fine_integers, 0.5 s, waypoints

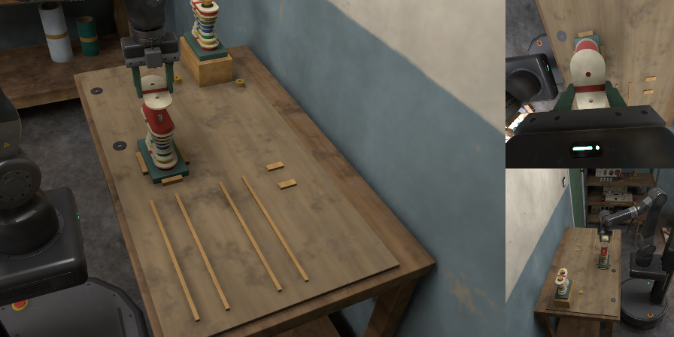R 398 77 234, 0 0 -100, 100 -3 0, 56. Camera 250 -843 823, 29 69 -67, 93 -36 4
39755,7714,23432,22530,21863,-74,5625

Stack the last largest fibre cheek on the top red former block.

39828,9424,18820,21736,22685,45,4357
